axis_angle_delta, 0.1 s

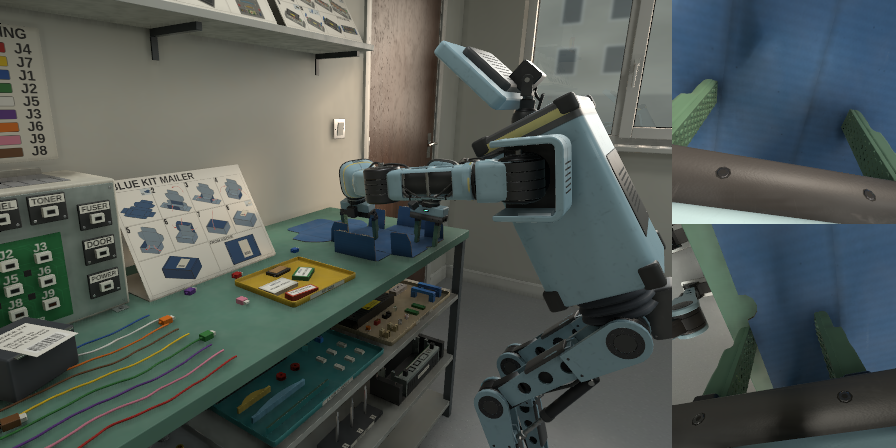R 400 -28 18, 5 0 -100, 100 -1 5, 52. L 625 13 16, 0 -22 -98, -100 1 0, 109. Base. Camera -158 1274 441, 56 -79 -26, -82 -58 0

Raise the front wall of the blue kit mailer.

right position: 0.9 0.0 1.3; rotation: 0.14 -0.95 -0.27 1.0; gripper: 5.0
left position: -0.1 0.0 -1.7; rotation: 0.82 -0.51 0.25 0.2; gripper: 11.0
base: 0.0 0.0 0.0
